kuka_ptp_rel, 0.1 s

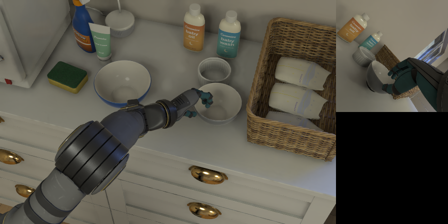R joints 56 38 44 118 35 -51 -43, 552 -215 79, 41 -34 -85, 65 -54 53, 25, tips 13 20 105, 18 58 106, 3 58 105. Torso joints 491. Camera -131 -357 998, 57 18 -80, 29 -96 -1

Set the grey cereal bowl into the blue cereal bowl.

PTP_REL {A1 0.01, A2 1.19, A3 0.02, A4 -0.52, A5 -0.60, A6 -0.49, A7 -0.19}
GRIP(25.4)
